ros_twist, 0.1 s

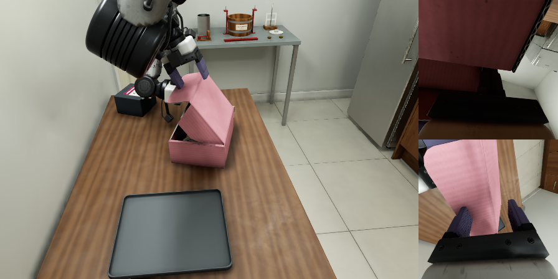R -99 35 1073, 42 -6 -91, 90 -13 42, 72. L -92 137 972, 99 -11 -11, 11 99 -3, 2. Base. Camera -16 -727 1401, -4 82 -58, 100 4 -1

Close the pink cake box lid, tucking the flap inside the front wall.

right_twist: {linear: {x: 0.047, y: -0.007, z: -0.087}, angular: {x: 0.00, y: 0.00, z: 0.00}}
right_gripper: {position: 0.072}
left_twist: {linear: {x: 0.000, y: 0.000, z: 0.000}, angular: {x: 0.00, y: 0.00, z: 0.00}}
left_gripper: {position: 0.000}
cmd_vel: {linear: {x: 0.000, y: 0.000}, angular: {z: 0.00}}
